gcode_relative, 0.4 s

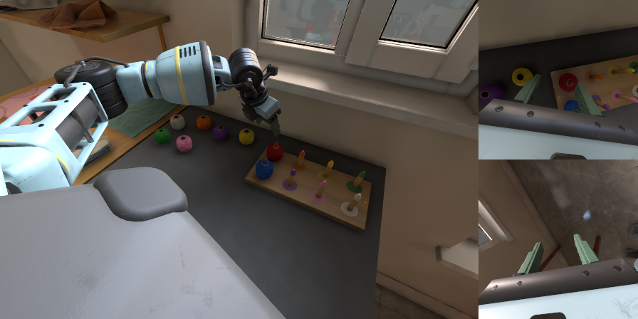R 312 -376 655, 48 0 -87, -87 1 -48, 60. L 611 371 880, 43 -6 -90, -12 -99 1, 68. Base. Head 46 46. Camera 186 58 1264, 49 50 -72, 72 -70 0

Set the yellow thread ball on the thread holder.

T2 G91 G1 X-3.4 Y26.3 Z-1.4 A0.0 B0.1 C14.1 S72.4
